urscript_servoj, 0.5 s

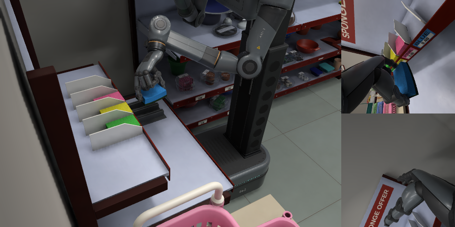R joints 8 7 -27 138 -23 -57 128, 545 -86 555, 70 70 15, 71 -67 -20, 96, tips 17 -13 122, 29 106 124, 6 107 125, -18 107 121. L joints 20 14 -29 101 -27 -103 37, 557 229 248, -11 47 -88, -93 -37 -8, 55, tips 17 1 123, 28 -97 125, 6 -44 74, -13 -41 65. Torso joints 762. Camera 884 1040 898, -33 -68 -65, -90 43 0
servoj([0.1406, 0.1166, -0.4743, 2.4015, -0.4078, -1.0013, 2.2335]) # right
rq_move(0) # right
set_thumb([0.017, -0.013, 0.122]) # right
set_index([0.029, 0.106, 0.124]) # right
set_middle([0.006, 0.107, 0.125]) # right
set_ring([-0.018, 0.107, 0.121]) # right
servoj([0.3478, 0.2528, -0.5138, 1.7574, -0.4767, -1.7968, 0.6445]) # left
rq_move(110) # left
set_thumb([0.017, 0.001, 0.123]) # left
set_index([0.028, -0.097, 0.125]) # left
set_middle([0.006, -0.044, 0.074]) # left
set_ring([-0.013, -0.041, 0.065]) # left
set_torso([0.762])

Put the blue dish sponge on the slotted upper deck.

servoj([0.6415, 0.1579, -0.4868, 1.5937, -0.4075, -1.8661, 0.5381]) # left
rq_move(117) # left
set_thumb([0.017, -0.002, 0.124]) # left
set_index([0.028, -0.095, 0.125]) # left
set_middle([0.006, -0.044, 0.073]) # left
